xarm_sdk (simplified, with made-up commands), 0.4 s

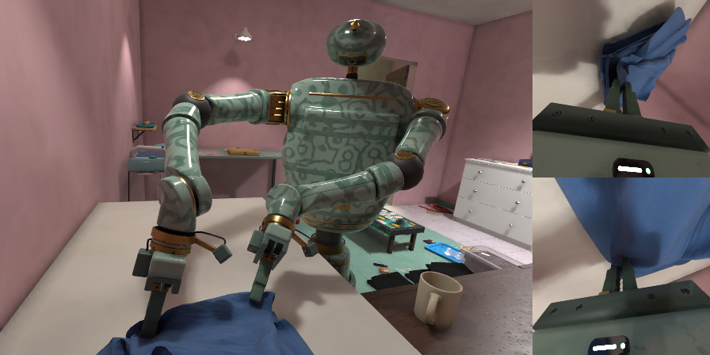R 629 -357 892, 33 -13 -94, 88 41 25, 6. L 546 -202 909, 77 -18 -61, 64 22 74, 7. Base. Camera 976 -158 1227, -97 -9 -22, -11 99 7
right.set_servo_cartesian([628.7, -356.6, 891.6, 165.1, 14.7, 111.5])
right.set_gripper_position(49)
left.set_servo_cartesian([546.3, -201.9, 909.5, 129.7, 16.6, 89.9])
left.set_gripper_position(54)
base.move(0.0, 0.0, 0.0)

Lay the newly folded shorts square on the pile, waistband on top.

right.set_servo_cartesian([623.3, -357.2, 914.1, 162.4, 14.9, 110.7])
right.set_gripper_position(55)
left.set_servo_cartesian([543.5, -203.3, 925.9, 131.8, 17.7, 91.0])
left.set_gripper_position(40)
